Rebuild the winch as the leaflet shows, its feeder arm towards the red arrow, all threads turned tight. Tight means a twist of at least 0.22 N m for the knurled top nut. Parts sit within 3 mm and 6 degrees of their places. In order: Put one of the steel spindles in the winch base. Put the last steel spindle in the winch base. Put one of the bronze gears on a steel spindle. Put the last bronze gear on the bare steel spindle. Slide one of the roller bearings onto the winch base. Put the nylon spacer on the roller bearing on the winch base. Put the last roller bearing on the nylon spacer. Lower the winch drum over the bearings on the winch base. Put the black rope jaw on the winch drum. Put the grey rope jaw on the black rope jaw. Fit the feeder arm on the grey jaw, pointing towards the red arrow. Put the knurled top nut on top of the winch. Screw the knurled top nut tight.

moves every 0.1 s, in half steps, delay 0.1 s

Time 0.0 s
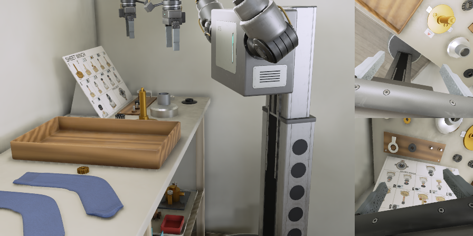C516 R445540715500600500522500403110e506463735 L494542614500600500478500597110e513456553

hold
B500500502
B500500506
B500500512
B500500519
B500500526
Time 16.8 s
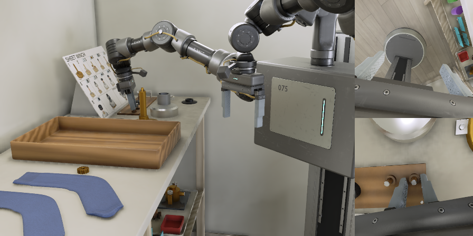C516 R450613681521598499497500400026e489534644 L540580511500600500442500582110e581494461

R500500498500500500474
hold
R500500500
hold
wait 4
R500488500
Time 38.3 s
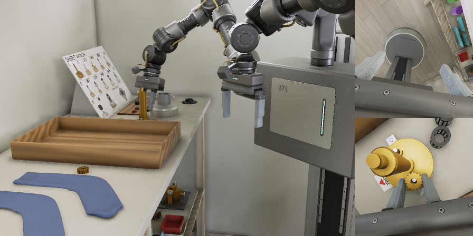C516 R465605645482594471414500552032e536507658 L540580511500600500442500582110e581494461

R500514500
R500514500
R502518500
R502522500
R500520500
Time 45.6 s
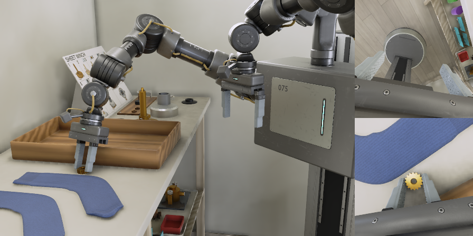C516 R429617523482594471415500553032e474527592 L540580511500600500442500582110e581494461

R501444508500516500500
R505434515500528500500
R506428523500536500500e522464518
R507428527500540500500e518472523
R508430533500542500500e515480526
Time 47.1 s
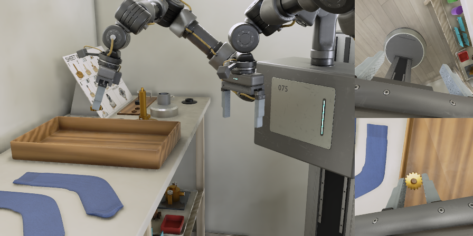C516 R437577553466594496491501600032e491506610 L540580511500600500442500582110e581494461

R524490573502540500500e534476530
R524496575500540500500e534476532
R524500575500540498500e528484533
R524508577500540498500e528486529
R524514575502540500500e525490528
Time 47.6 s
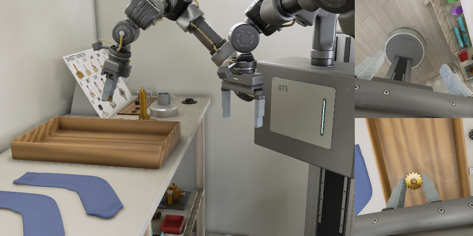C516 R443575572467594508526501597032e498502619 L540580511500600500442500582110e581494461

R523516571502540500500e527486524
R523520571500542500500e523492524
R523522571500540500500
R523528571500540500500e513504526
R523530569502540500500e514500522
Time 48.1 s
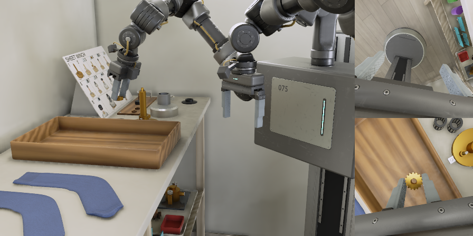C516 R449581590472594519558500582032e503501626 L540580511500600500442500582110e581494461

R522532567502540500500e508504523
R524532565500540500500e505510526
R524536565500540500500e508504519
R524540565500540500500e506508519
R524540563502540500500e500514520
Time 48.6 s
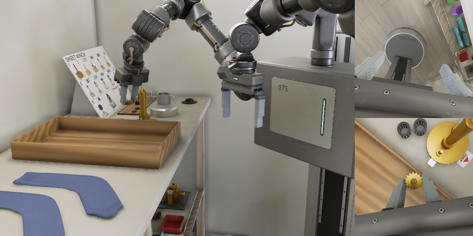C516 R454588605479594527580501560032e505502630 L540580511500600500442500582110e581494461

R521540559500540500500e501512516
R521542559500540500500e501510514
R520542555500540500500e495516519
R522542553500536500500
R516536544500526500500
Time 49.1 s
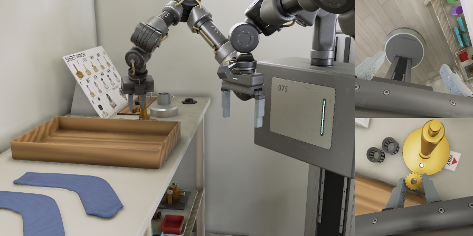C516 R460600622491594533597500525032e505507637 L540580511500600500442500582110e581494461

R512528532500514500500e498512513
R507514517
hold
hold
hold
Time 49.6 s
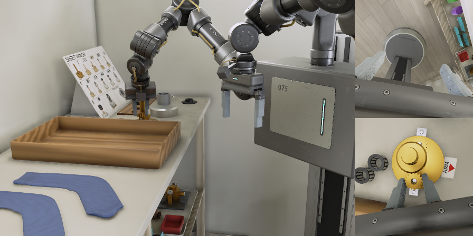C516 R462605627494594533599501516032e505508639 L540580511500600500442500582110e581494461

hold
R500506500
R500512498502500498500
R500514498
R500514498
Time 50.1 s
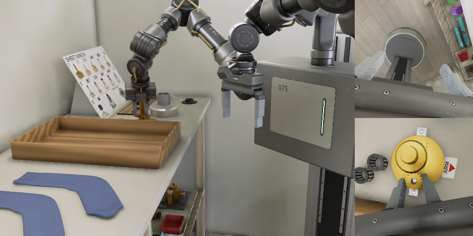C516 R462607627495594534599500516032e503509639 L540580511500600500442500582110e581494461

R500518500
R502522500
R500520500
R500514498
hold
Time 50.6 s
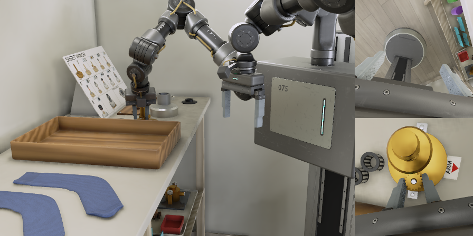C516 R462611627495594534599499516032e501512639 L540580511500600500442500582110e581494461

R500502500
hold
hold
R500502500498500500510
R500502500500500500507
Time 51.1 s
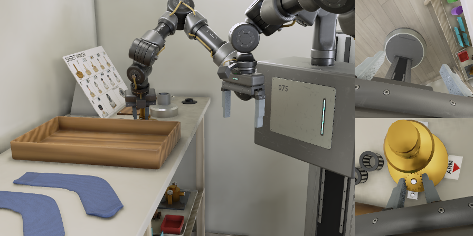C516 R462612627495594534599500516032e501512639 L540580511500600500442500582110e581494461

R500502500500500500500
hold
R500496500500500500510
R500484500
R500470500
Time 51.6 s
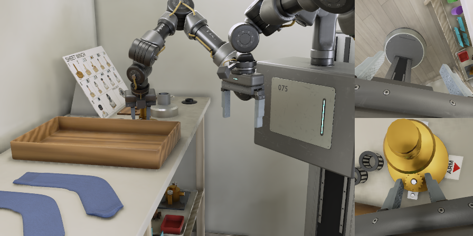C516 R462611627495594534599499516049e501512639 L540580511500600500442500582110e581494461

R495462495500490500500
R490462490502478502500
R485468484504468501500
R481476483504464501500
R476482482504462501500
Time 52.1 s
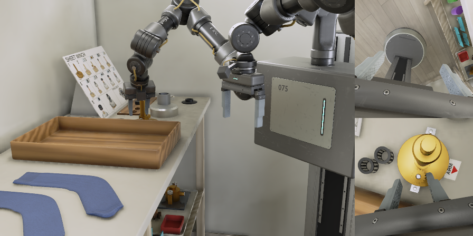C516 R459603625488593534594500535049e505507637 L540580511500600500442500582110e581494461

R474484482504460501508
R474484482505460503500
R473484485503462504500
R473484487503462504500
R471484487503460504500
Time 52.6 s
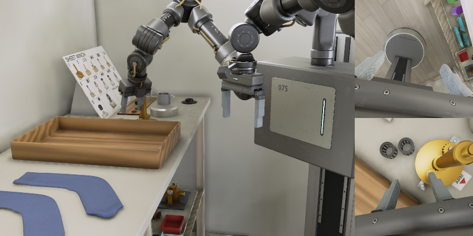C516 R452599621475592531577500564057e507505637 L540580511500600500442500582110e581494461

R470484489503460504500
R470484489503462504500
R470484491503462506500
R470486493503460506500
R468486494503460506500
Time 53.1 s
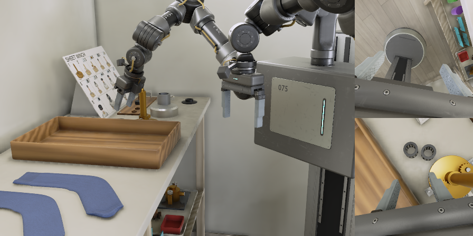C516 R444595618462590522550500586057e510507642 L540580511500600500442500582110e581494461

R469486496501460504500
R467488498501460504500e516516530
R468488502501462506500
R468490504501462506500
R470492503501460506500
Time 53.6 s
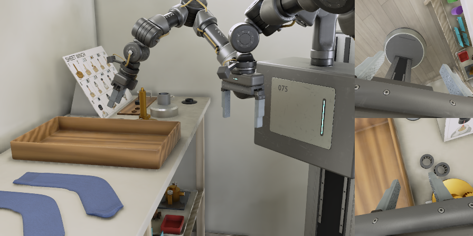C516 R436592618453588509518500598057e513511650 L540580511500600500442500582110e581494461

R471496507501460506500
R474498511499460506500
R476502513499460504500
R479506516499460504500
R482510515499462506500
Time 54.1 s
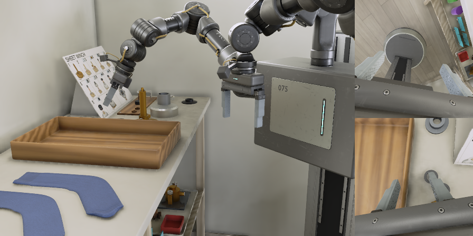C516 R430592621450586492484500599057e516520659 L540580511500600500442500582110e581494461

R485512517499462506500
R489516516499460504500
R493518518499460504500
R497522517499460504500
R499522516497462505500
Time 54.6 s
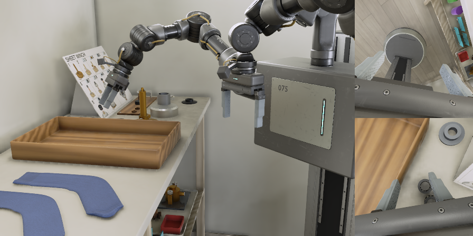C516 R427596625452584473451500587057e519528666 L540580511500600500442500582110e581494461

R501522514497462505500
R503522514497462505500
R504524513497462505500
R506524511496464503500
R506520511498472502500
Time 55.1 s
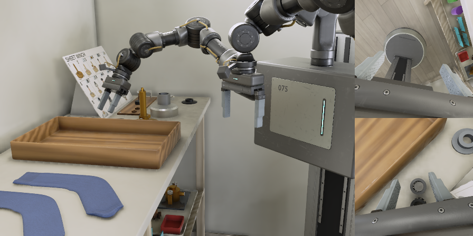C516 R428602629461581456426500567057e518533668 L540580511500600500442500582110e581494461

R506518511498478502500
R505516507498480502500
R505514507498482500500
R503510506498488500500
hold
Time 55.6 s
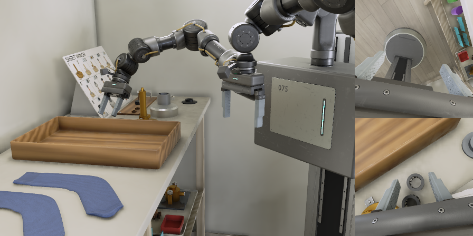C516 R429606631468580449415500553057e516535668 L540580511500600500442500582110e581494461

hold
hold
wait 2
R499510494502500500500
R496522489
R496536489
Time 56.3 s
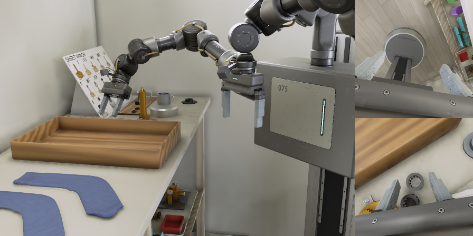C516 R429608630468580449415500553057e515536668 L540580511500600500442500582110e581494461

R499540494
R502534498
R502520500
hold
hold
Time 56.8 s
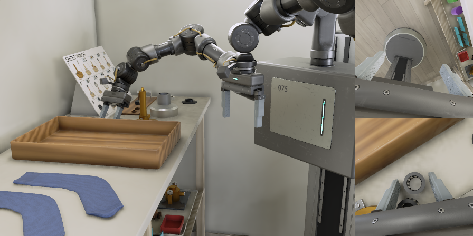C516 R428615629468580449415500553057e514540668 L540580511500600500442500582110e581494461

hold
R500500500500500500460
R500500500500500500460
R500500500500500500460
R500498500500500500460
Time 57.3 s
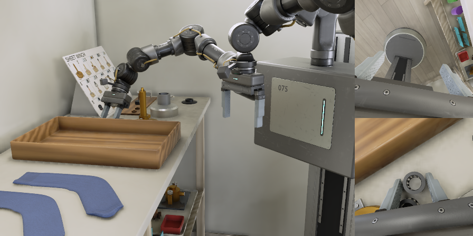C516 R428615629468580449415500553041e514540668 L540580511500600500442500582110e581494461

R500498500500500500490
R500500500500500500490
R500500500500500500490
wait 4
R500486498
R500474498
R502458500
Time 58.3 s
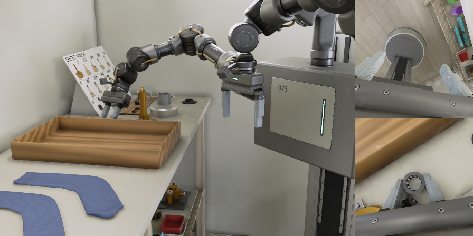C516 R428613629468580449415500553040e514539668 L540580511500600500442500582110e581494461

R504448501
R506432501500504500500
R514422501500508500500
R529412503500512500500
R544408506500514500500
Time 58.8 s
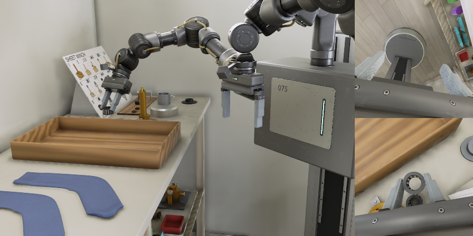C516 R431596630466580451418500557040e521530667 L540580511500600500442500582110e581494461

R559412510500516500500
R569418512500516500500
R578428514500514500500
R584440513500514498500
R588456512500514498500
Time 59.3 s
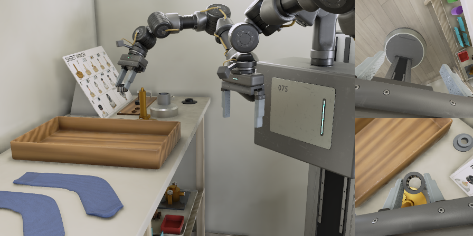C516 R448577633459580456427500568040e543519669 L540580511500600500442500582110e581494461

R586472513500514500500e593508518
R565494510500510500500e564530525
R540510507e534532520
R514514501e510516508
Re502504502
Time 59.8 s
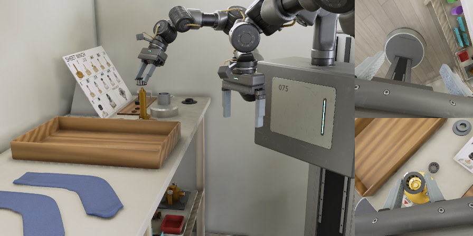C516 R463575635456580459432500573040e557524673 L540580511500600500442500582110e581494461

hold
hold
hold
R500514502
R501526504
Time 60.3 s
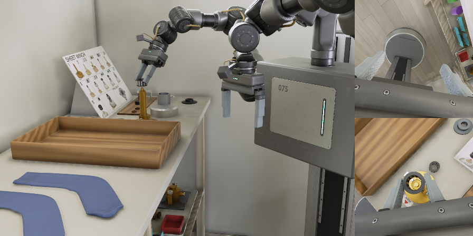C516 R463576635456580459432500573040e557524673 L540580511500600500442500582110e581494461

R502528502
R502524502
R502526500
R500534500
R500550500
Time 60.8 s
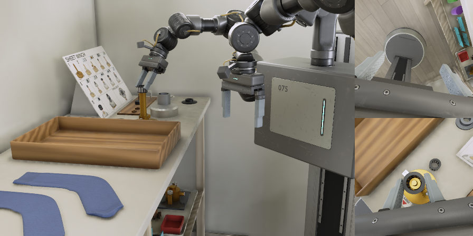C516 R463584635456580459432500573040e557528675 L540580511500600500442500582110e581494461

R500562500
R500568500
R500568500
R502564500
R502556500
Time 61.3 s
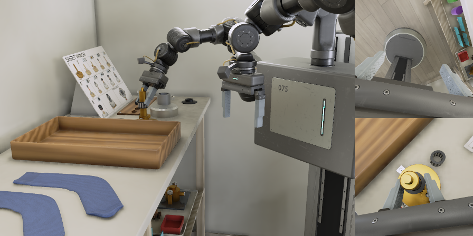C516 R463599635456580459432500573040e555534678 L540580511500600500442500582110e581494461

R500536500
R500518500
R502506500
hold
hold
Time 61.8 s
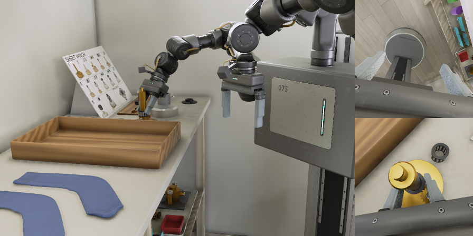C516 R463606635456580459432500573040e554538679 L540580511500600500442500582110e581494461

R500500500500500500510
R500500500500500500507
hold
hold
R502498502500500500509
R507488507
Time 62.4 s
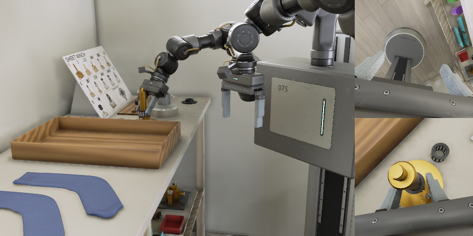C516 R463606635456580459432500573047e554538679 L540580511500600500442500582110e581494461

R517474515
R525458526500502500500
R532448539500506500500
R530442562500518500500
R528440586500530500500e566490492
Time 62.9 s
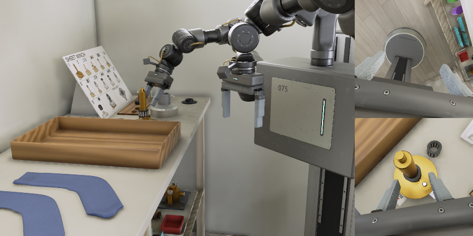C516 R469595644454580462436500577057e564532677 L540580511500600500442500582110e581494461

R523450604500538500500e558522504
R521464614500542500497e545550514
R520478618500542500500e532558517
R520486622500542500500e519558515
R520494620500540500500e514548512
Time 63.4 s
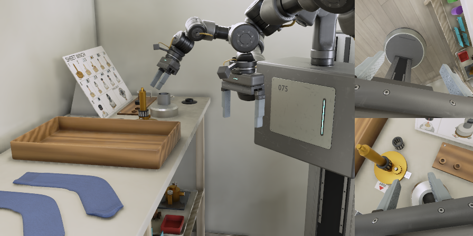C516 R475587671443580479465500594054e575543680 L540580511500600500442500582110e581494461

R520500622502542500500e511524504
R520506622502542498500
R520512622502542498500
R518518623502540500500
R518522623502542500500
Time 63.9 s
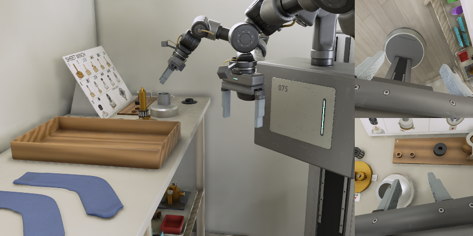C516 R479588699440580497497501600054e578546680 L540580511500600500442500582110e581494461

R520526620502542500500
R520532620502542500500
R520538618502542500500
R519546616502542500500
R519554606502540500500
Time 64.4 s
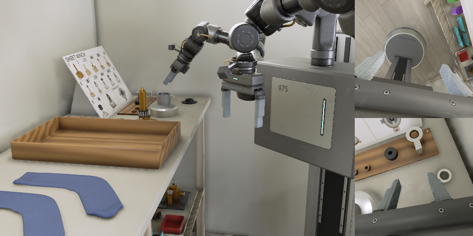C516 R486597731444580520535501594054e574549681 L540580511500600500442500582110e581494461

R517560592502538500500
R512556563502528500500
R505546536502516500500
R501526514e495526505
R501510504502502500500e498514502
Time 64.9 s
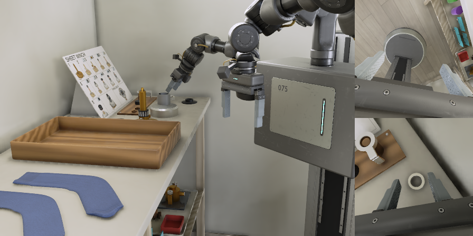C516 R488609746449580531553501585054e570556683 L540580511500600500442500582110e581494461

hold
hold
hold
hold
R494508501
R491518504
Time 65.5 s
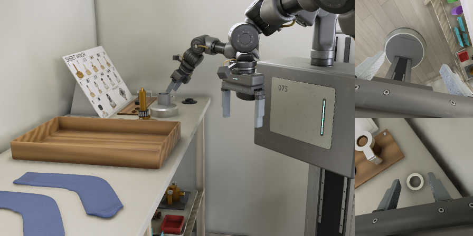C516 R488609746449580532553500585054e570556683 L540580511500600500442500582110e581494461

R491530504
R496536503
R500528500
R502516500
R502506500
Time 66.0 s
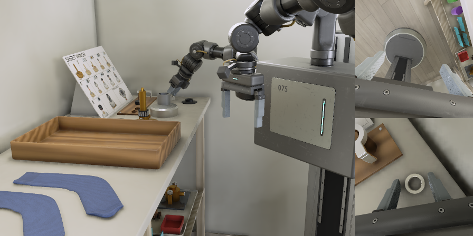C516 R487616746449580532553500585054e569561684 L540580511500600500442500582110e581494461

hold
hold
R500500500500500500460
R500500500500500500460
R500500498500500500460
hold
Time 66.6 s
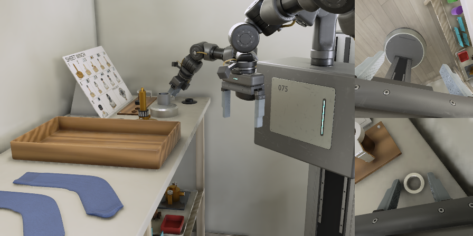C516 R487617746449580532553500585039e569561684 L540580511500600500442500582110e581494461

R500498500500500500461
hold
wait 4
R499486496
R497470486500498500500
R492452459500488500500
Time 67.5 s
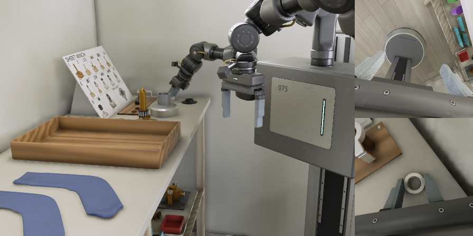C516 R487616746449580532553500585038e569560684 L540580511500600500442500582110e581494461

R485444430500478500500
R479442408500472500500
R477448398500470500500e523480494
R475454395500470500500e517486495
R474456393498470500500
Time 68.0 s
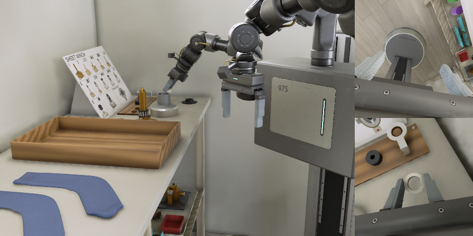C516 R482602727444580522535499594038e575553682 L540580511500600500442500582110e581494461

R476458391498470500500
R476458389498468500500
R476460389500468500500
R476462391498470500500
R476464389498470500500
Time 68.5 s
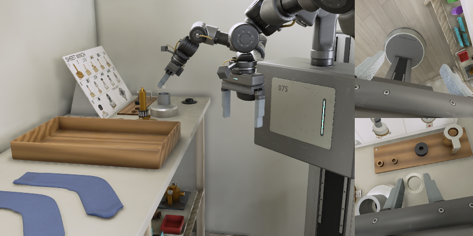C516 R476591700440580507510499599038e575548681 L540580511500600500442500582110e581494461

R475464387498468500500
R475466387500468500500e474486501
R476466389498470500500e468490502
R478468390498470500500
R478470388498468500500
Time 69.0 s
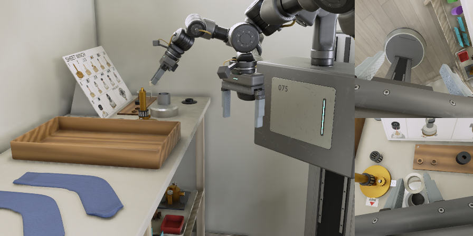C516 R470583672440580491485500599038e569544681 L540580511500600500442500582110e581494461

R478472388500468500500
R477472386500470500500
R478476390500472500500
R479482396498474500500
R484494422498480500500
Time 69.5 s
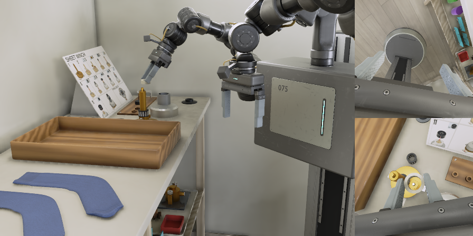C516 R464576644445580477460499592038e557539680 L540580511500600500442500582110e581494461

R489504449498488500500
R496506476
hold
hold
hold
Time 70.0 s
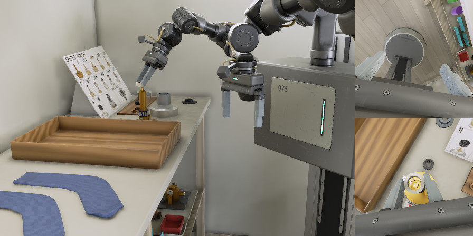C516 R462577635447580472453500588038e553539680 L540580511500600500442500582110e581494461

R502512502
R504524501
R502526502
R500522502
R500526500
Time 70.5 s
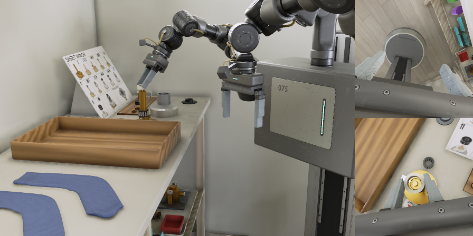C516 R462581635447580472453500589038e553542681 L540580511500600500442500582110e581494461

R502534500
R502550500
R500562500
R500566500
R500562500
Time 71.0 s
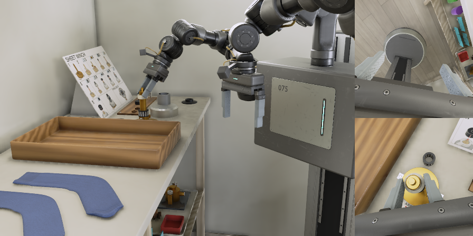C516 R462592635447580472453500589038e554548682 L540580511500600500442500582110e581494461

R502544500
R502526500
hold
hold
hold
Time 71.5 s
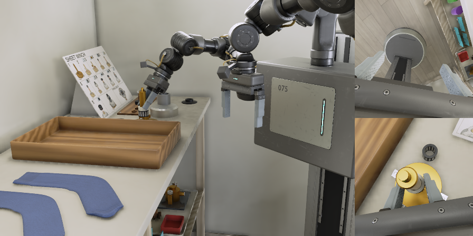C516 R463601635447580472453500589038e554551683 L540580511500600500442500582110e581494461

hold
R500500500500500500510
R500500500500500500507
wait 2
R500496500500500500510
R500484500
